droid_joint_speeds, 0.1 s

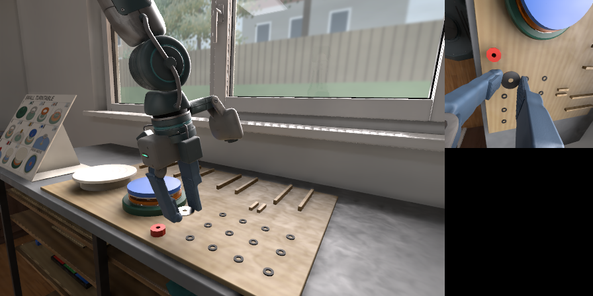R joints 35 15 135 4 16 79, 383 -237 64, 21 -12 -97, 86 -44 24, 32. Torso joints 101. Camera 14 -411 251, 94 30 -19, 31 -95 3

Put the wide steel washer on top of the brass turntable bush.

[-0.60, -0.04, -0.13, -0.48, 0.18, 1.04, 0.67, 0.000]
